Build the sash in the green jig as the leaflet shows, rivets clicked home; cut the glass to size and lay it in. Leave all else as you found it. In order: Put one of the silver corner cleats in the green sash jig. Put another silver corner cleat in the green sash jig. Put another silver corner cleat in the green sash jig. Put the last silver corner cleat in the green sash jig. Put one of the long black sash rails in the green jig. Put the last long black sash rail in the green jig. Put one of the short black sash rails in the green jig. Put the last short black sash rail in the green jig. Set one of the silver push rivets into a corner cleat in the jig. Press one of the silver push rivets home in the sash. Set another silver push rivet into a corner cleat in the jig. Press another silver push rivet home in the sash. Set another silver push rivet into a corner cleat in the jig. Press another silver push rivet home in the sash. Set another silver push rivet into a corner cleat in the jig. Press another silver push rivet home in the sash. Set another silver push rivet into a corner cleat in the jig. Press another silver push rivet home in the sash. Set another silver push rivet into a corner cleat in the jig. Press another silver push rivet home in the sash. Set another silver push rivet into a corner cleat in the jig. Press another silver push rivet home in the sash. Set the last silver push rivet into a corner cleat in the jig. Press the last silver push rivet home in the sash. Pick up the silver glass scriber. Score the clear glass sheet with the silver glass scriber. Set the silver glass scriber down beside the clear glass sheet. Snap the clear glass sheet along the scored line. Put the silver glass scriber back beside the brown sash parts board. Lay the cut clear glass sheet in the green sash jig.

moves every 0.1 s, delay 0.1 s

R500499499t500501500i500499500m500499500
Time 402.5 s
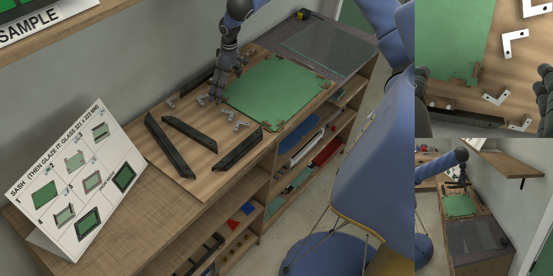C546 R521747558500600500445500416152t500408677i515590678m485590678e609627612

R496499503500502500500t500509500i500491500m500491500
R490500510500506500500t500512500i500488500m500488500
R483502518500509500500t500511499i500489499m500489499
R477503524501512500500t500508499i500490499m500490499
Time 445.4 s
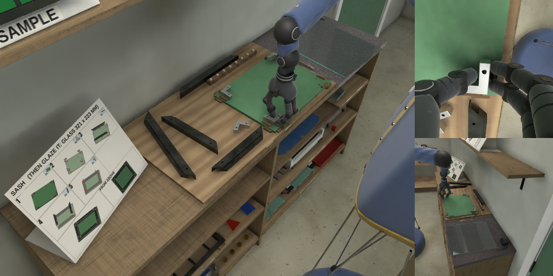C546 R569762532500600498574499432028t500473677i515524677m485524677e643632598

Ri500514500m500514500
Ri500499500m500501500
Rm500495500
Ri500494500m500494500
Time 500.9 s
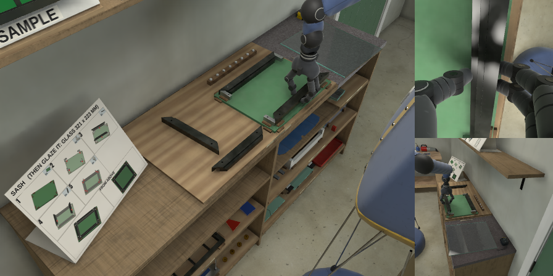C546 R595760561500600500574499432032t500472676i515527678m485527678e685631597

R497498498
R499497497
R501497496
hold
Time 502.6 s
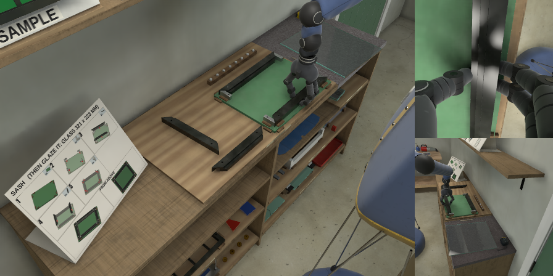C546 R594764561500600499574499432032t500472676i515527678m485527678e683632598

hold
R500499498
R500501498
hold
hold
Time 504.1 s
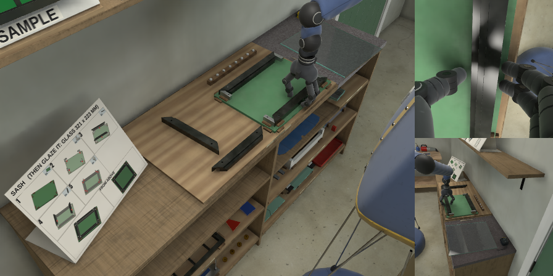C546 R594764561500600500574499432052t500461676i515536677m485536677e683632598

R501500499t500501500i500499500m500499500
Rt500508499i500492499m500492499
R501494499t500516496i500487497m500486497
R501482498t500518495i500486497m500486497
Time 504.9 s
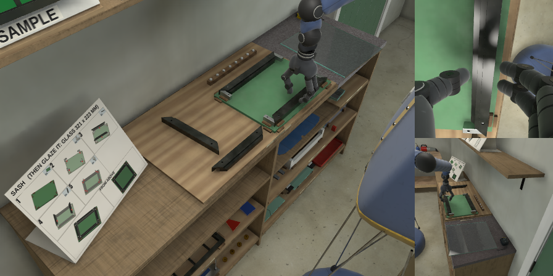C546 R587754553500600500574500432048t500464677i515535678m485534678e675629599

R465497460t500499500e443496501
R466498460e445498499
R467497460e446500496
R466496460e447500494
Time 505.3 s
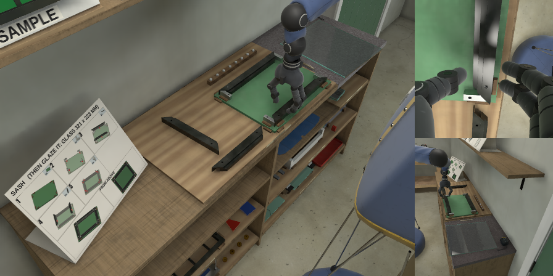C546 R573753539501600500574500432050t500463677i515536678m485535678e654628599

R467499459e446503491
R466497460e446503488
R465498460e448504486
R466499460
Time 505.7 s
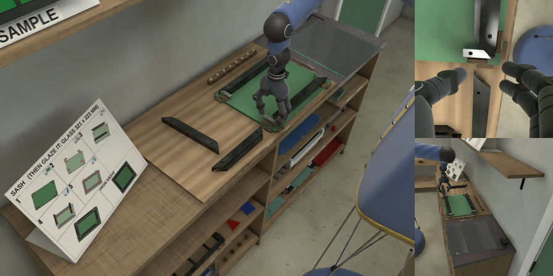C546 R556753520501600500574499432050t500463677i515536678m485535678e621628593

R468497462
R473500466
R481503476e473503489
R490508487e487505494
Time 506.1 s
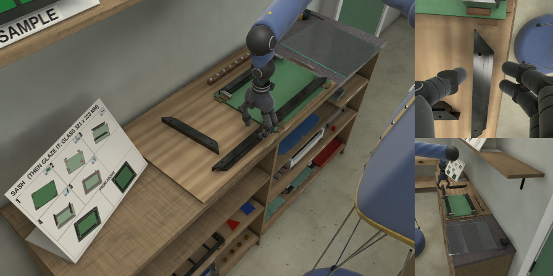C546 R544754506501600500574499432050t500463677i515536678m485535678e602630585

R496508495e497505499
hold
R501500499500500501500
R501499498
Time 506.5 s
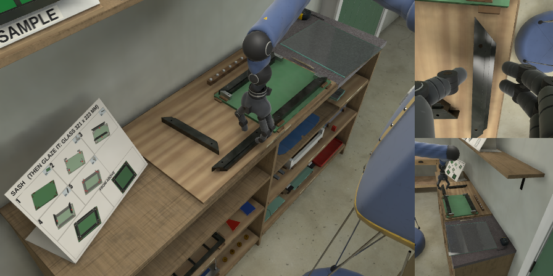C546 R543756505500600500574500432050t500463677i515536678m485535678e601631584

hold
hold
R492500490
R484503481
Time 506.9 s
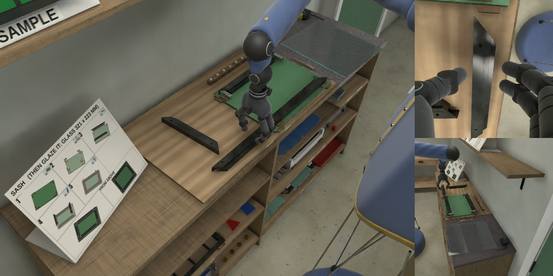C546 R541756503500600500574500432050t500463677i515536678m485535678e599631583

R478506475
R477509474500501500500
R486515482
R495518492e494512496
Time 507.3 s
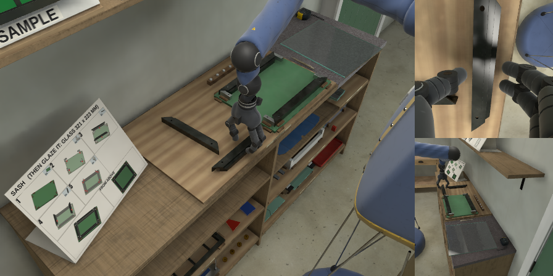C546 R532761494501600500573499432050t500463677i515536678m485535678e587636576

R500515498
R501511499
R501505499
hold
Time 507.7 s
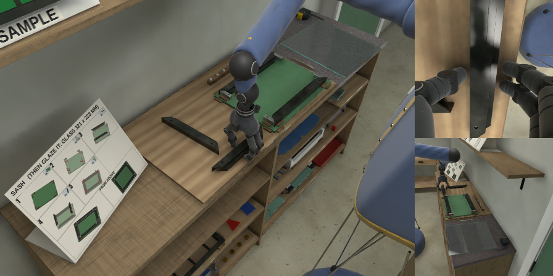C546 R532767494500600500573500432050t500463677i515536678m485535678e586639576

hold
R500499498
Rt500504500i500496500m500496500
Rt500505500i500495500
Rt500505500m500496500
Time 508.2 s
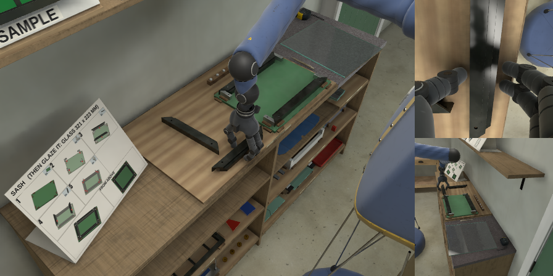C546 R532767494500600500573500432046t500465677i515534678m485534678e586639576

Rt500505500i500495500m500496500
Rt500505500i500495500m500496500
Rt500502500i500495500m500496500
Rt500499500i500499500m500496500
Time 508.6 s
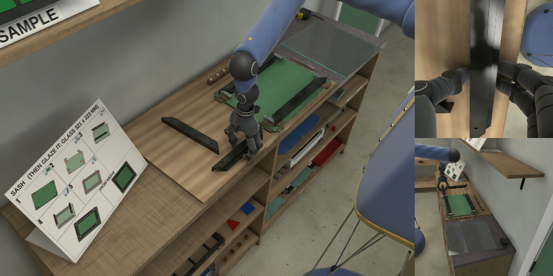C546 R532767494500600500573500432036t500470677i515528678m485529678e586639576

Rt500505498i500497499m500498499
Rt500515495i500490497m500492497
Rt500524491i500484495m500485495
Rt500525491i500482494m500482495
Ri500481494
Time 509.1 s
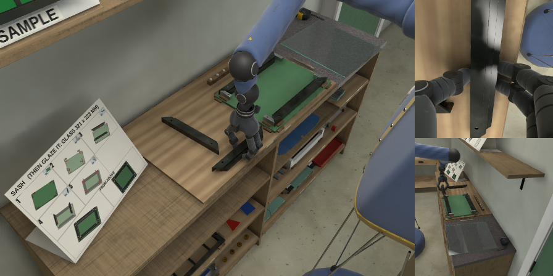C546 R532767494500600500573500432033t500472676i515528678m485528677e586639576

Rt500523492
hold
R500497499m500482494
R500487499
R500476500500498500500
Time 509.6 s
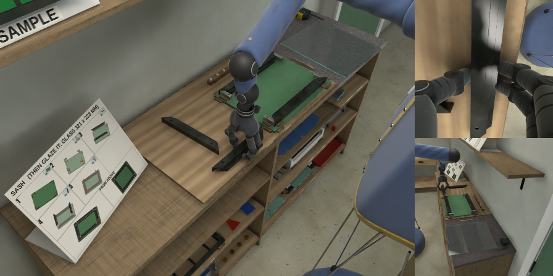C546 R532767494500600500573500432032t500473676i515528678m485528678e586639576

R500470508500491500500
R500470519501483500500
R499480530501474500500e521478513
R498492537500467499500e524485514
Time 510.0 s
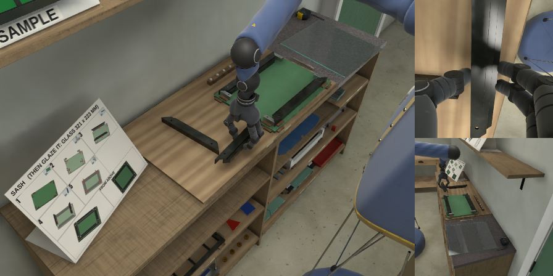C546 R532754500499600500585501447032t500473676i515528678m485528678e593628580

R498498541500464499500e526491514
R498499541500463500500e527490514
R499499540501463500500e524491512
R498497540501464501500e522489510
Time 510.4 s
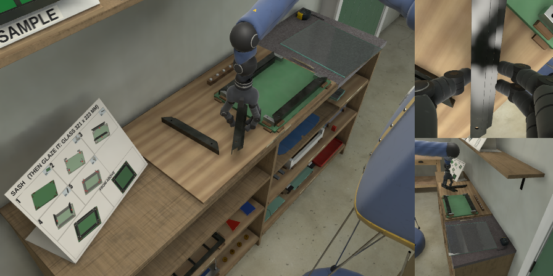C546 R532754516500600499600499492032t500473676i515528678m485528678e601625584

R498498540501464500500
R499499541501463500500
R499498536500467500500
R499497529500473500500
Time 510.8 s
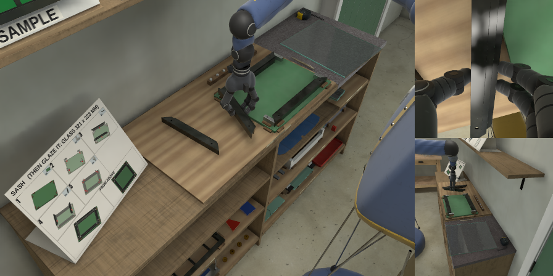C546 R531754537500600500585500552032t500473676i515528678m485528678e612619589

R499498521501481500500
R500498512501488501500
R500498505501494501500
hold
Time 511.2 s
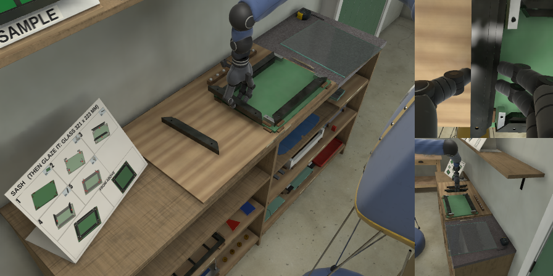C546 R531754545500600500569500572032t500473676i515528678m485528678e615618590

hold
R509499502500500500500e507499502
R518501506
R525502509
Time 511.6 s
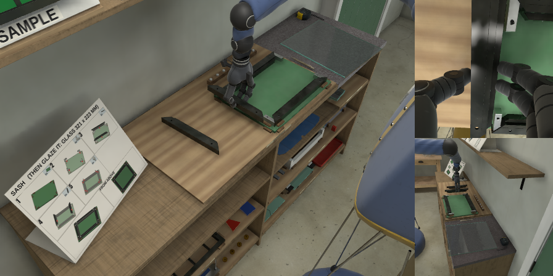C546 R532754546500600500568500573032t500473676i515528678m485528678e616617590

R526503509
R518505506
R509506502500500499500
R503506499
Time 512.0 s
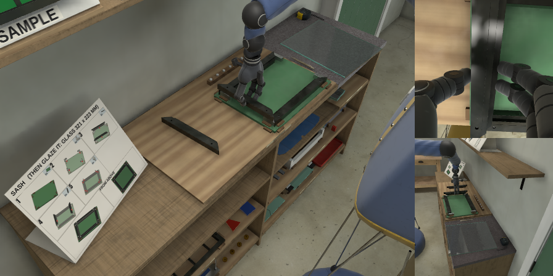C546 R542756550499600500568500573032t500473676i515528678m485528678e625619593

R500505498
R500504499
R501503499
hold
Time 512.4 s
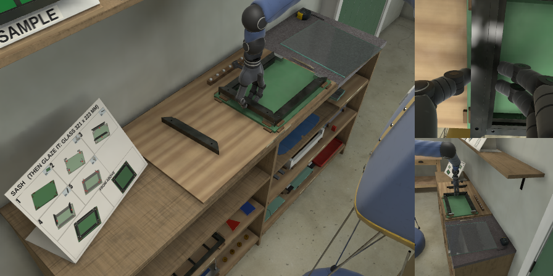C546 R542759550501600500568500573032t500473676i515528678m485528677e625620593

R501503500
hold
hold
R501500499
R501498499
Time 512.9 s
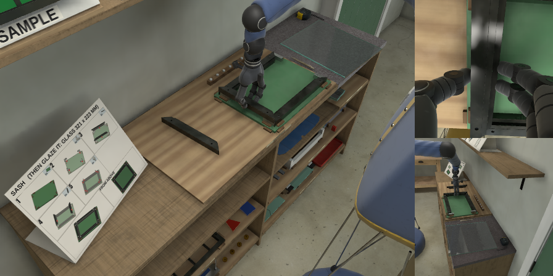C546 R542759550500600500568500573032t500473676i515528678m485528677e625621593

R502498500
R503498500
R502498499
R501500499
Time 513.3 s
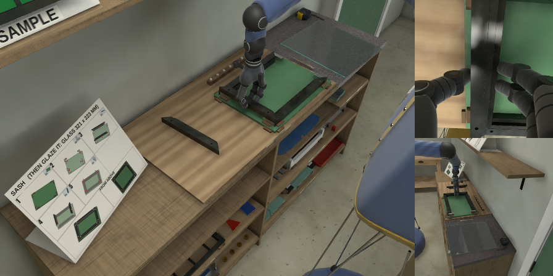C546 R543759551500600500568500573032t500473676i515528678m485528677e626620594

R500502499
R500502499
hold
hold
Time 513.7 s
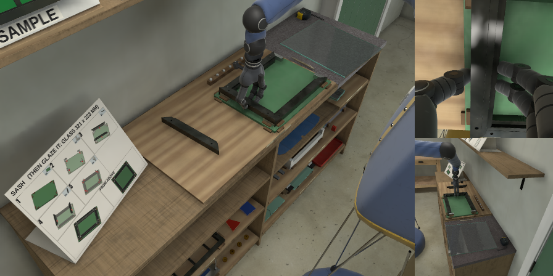C546 R543760551500600500568500573032t500473676i515528678m485528677e625621594

hold
R500503499
R500507498
R501507498e498503500
R501505499
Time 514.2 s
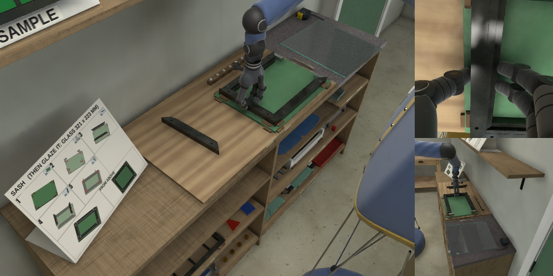C546 R543763550500600500568500573032t500473676i515528678m485528677e624622593

hold
hold
hold
hold
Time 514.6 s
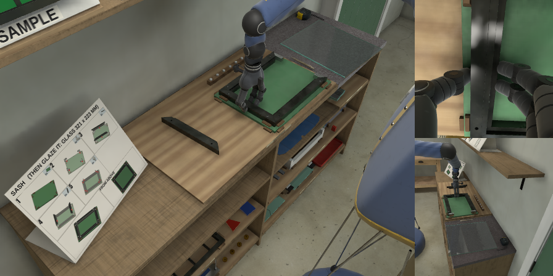C546 R543764551500600500568500573034t500471676i515528678m485528677e624623593

hold
Rt500511496i500490497m500491497
Rt500499500i500499500m500499500
Rt500499500i500501500m500501500
R500499498t500498500i500503500m500503500
Rt500497500i500504500m500504500
Rt500493500i500507500m500507500
Rt500492500m500505500
Rt500496500i500506500
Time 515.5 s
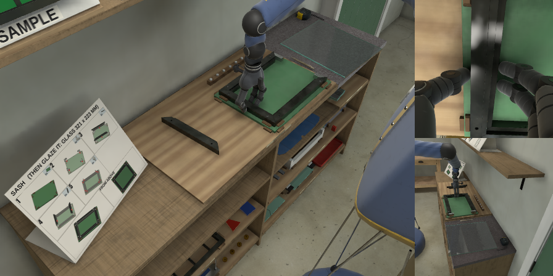C546 R543764550500600500568500573045t500466676i515533678m485534678e624623593

hold
Ri500503500
hold
hold
R500493499i500501501
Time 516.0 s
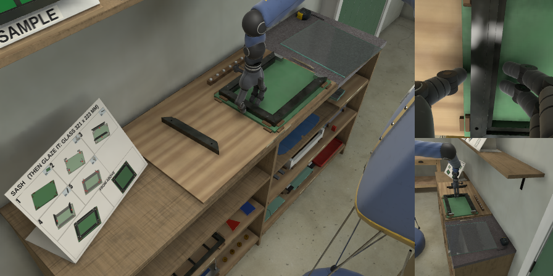C546 R543764550500600500568500573051t500463676i515537678m485535678e624623593

R500482499
R492475496i500498500
R478475490500499500500
R464481485
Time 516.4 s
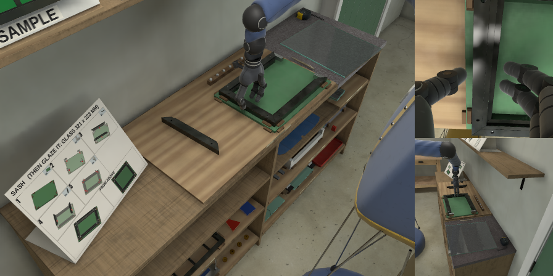C546 R540757550500600500568500573051t500463676i515537678m485536678e622618592

R457490482500499500500e460496485
R455497481500499500500
R454498481500498500500
R455498481
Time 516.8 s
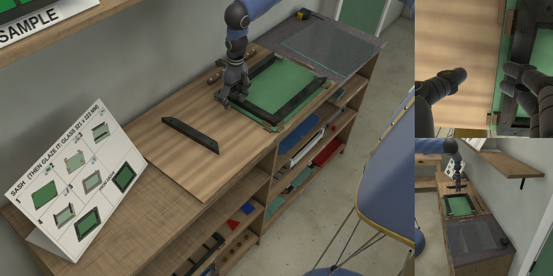C546 R521753543501600499567500574050t500463676i515536678m485536678e603617585

R454497482501499501500
R454498481501499501500
R454498481500498501500e461502475
R455498481e461504473
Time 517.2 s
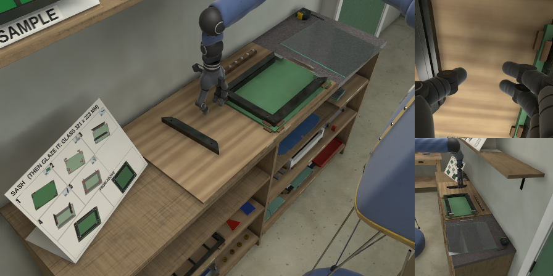C546 R500753535501600500565500576050t500463676i515536678m485536678e585618575

R454497481501499501500
R458498482501499501500
R464500485500499501500
R475504490500499501500
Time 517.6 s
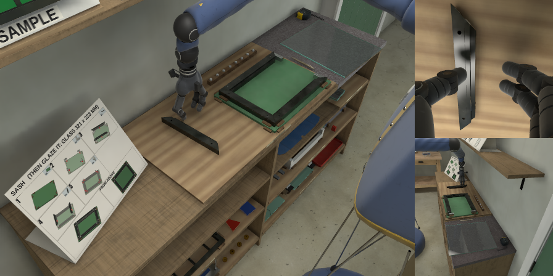C546 R481753528501600500564500577050t500463676i515536678m485536678e570620563

R488509494
R497508497
R500503499
R500499499
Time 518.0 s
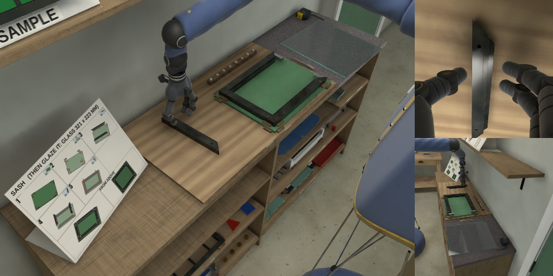C546 R475756526501600500563500577050t500463676i515536678m485536678e567623560

hold
hold
R509500491
R519502483500499500500
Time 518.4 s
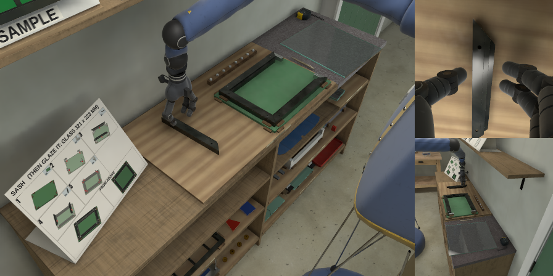C546 R477756525500600500563500577050t500463676i515536678m485536678e567623561

R526505477
R527508476500499500500
R518514483
R507519492
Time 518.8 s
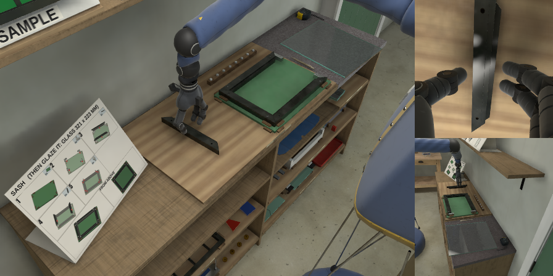C546 R486760517500600500562500578050t500463676i515536678m485536678e570624564

R501517497
R500511499e497507498
R501505499
hold
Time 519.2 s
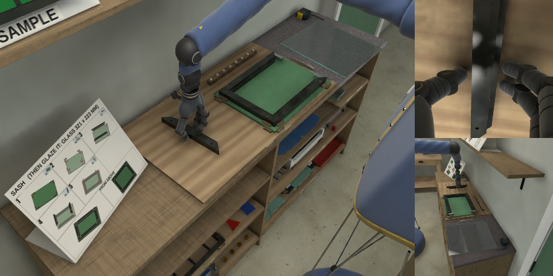C546 R487767516500600500562500578050t500463676i515536678m485536678e569629563

hold
hold
Rt500504500i500496500m500497500
Rt500505500m500496500
Rt500505500i500496500
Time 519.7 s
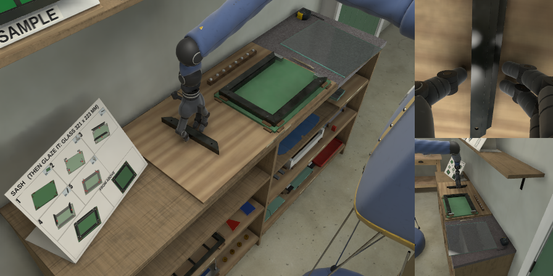C546 R487767516500600500562500578047t500465676i515534678m485534678e569629563

Rt500505500i500496500m500496500
Rt500505500i500496500m500496500
Rt500505500i500496500
Rt500505500i500501500m500501500
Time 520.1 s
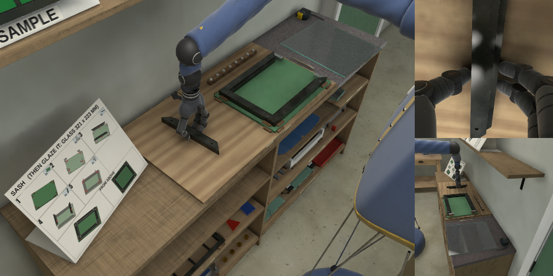C546 R487767516500600500562500578037t500471676i515530678m485530678e569629563

Rt500508498i500494499m500495499
Rt500516494i500487496m500487497
Rt500522490i500480494m500480494
hold
Rt500522491i500480494m500480494
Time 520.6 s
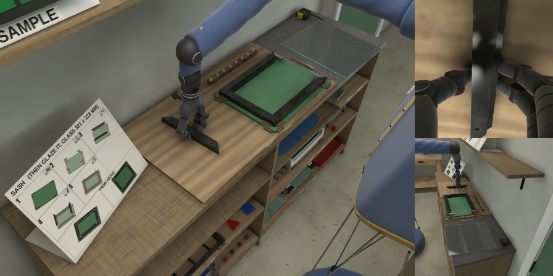C546 R487767516500600500562500578033t500474676i515529678m485529678e569629563

hold
hold
R500496499
R500485499
R502473500500502500500
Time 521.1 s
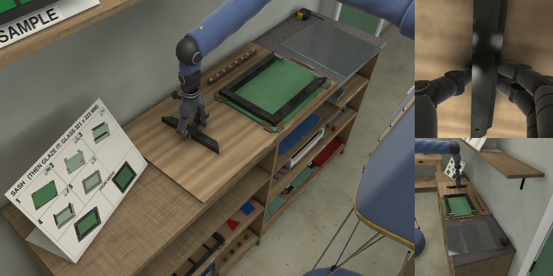C546 R487766516500600500562500578032t500474676i515529678m485529678e569629563

R512468508500510500500
R525472518500519500500
R535482526500528500500
R541493531500534499500e541504530
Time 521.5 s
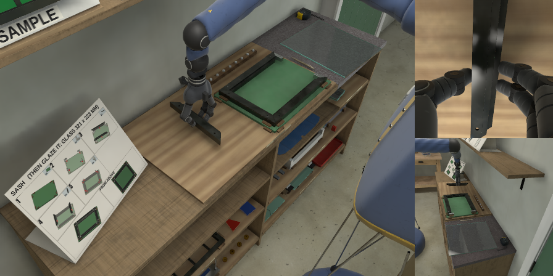C546 R496753524499600500581501558032t500474676i515529678m485529678e582622573

R543499532500536499500e543507529
R542499532500536499500e544508527
R542499532500536499500e545508525
R543499533500536499500e548507524
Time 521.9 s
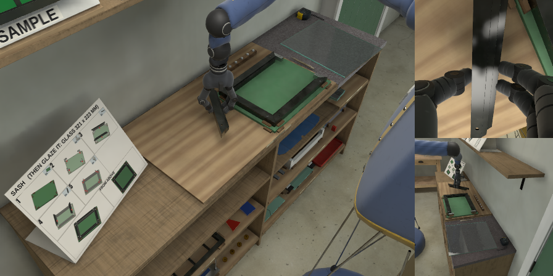C546 R515754538500600500600500507032t500474676i515529678m485529678e602625585

R544498532500536500500e551508522
R544498532500536500500
R543498533500536499500
R542498533500536499500
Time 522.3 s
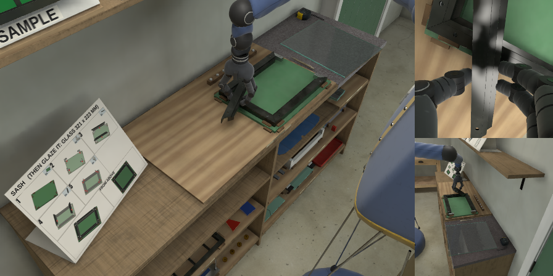C546 R535753553500600500588500453032t500474676i515529678m485529678e626628594

R542498532500536499500e551503513
R543498532500535500500
R543498533500536500500
R543498532500536499500e550503506
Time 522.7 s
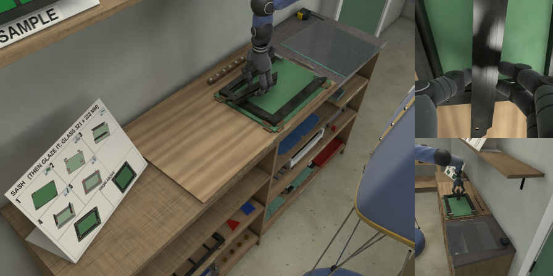C546 R554753568499600500550500413032t500474676i515529678m485529678e650630599

R543498532500536499500e549501504
R543498533500536499500e550502501
R543498533500535500500e550505500
R542498532500535500500e548504498
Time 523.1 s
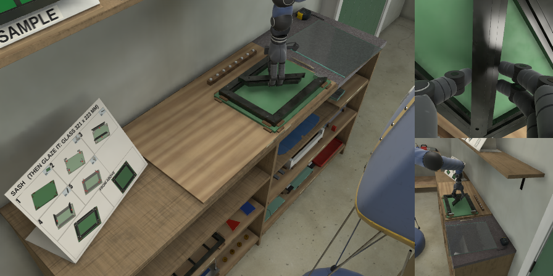C546 R573753583500600499496499400032t500474676i515529678m485529678e673630599

R543498532500536500500e547502496
R542498532501535499500
R537498528501530499500
R530498522500525500500
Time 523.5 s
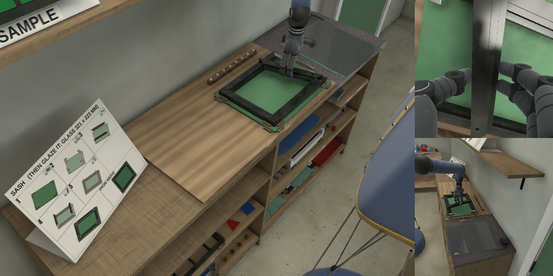C546 R590753595500600500451500413032t500474676i515529678m485529678e688631597

R521498514500517500500
R512498508501510499500
R505498503501505499500
hold
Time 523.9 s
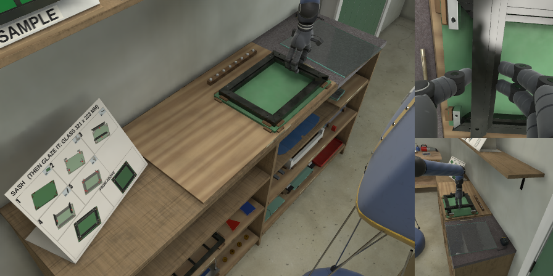C546 R598753602500600500432500427032t500474676i515529678m485529678e698632595

hold
hold
R503500508
R506502518
R508504523
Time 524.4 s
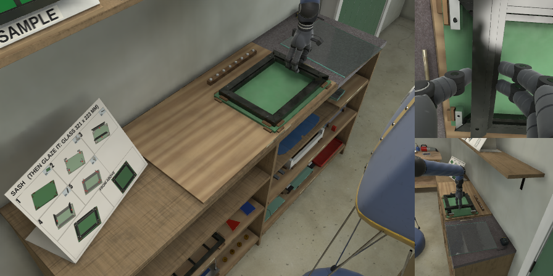C546 R599754604500600500432500427032t500474676i515529678m485529678e699632595

R507504524
R505505517
R503505508
R502505502
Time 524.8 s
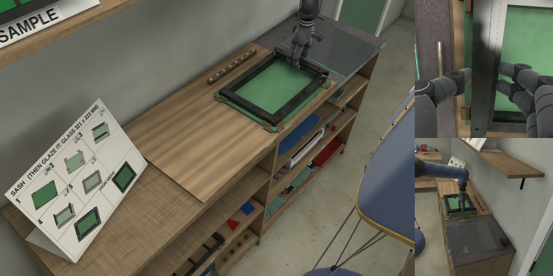C546 R601757613500600500432500427032t500474676i515529678m485529678e700633594

R500505499t500521493i500480494
R500504498e497498501
R500503499e498500500
R500501499e500500500
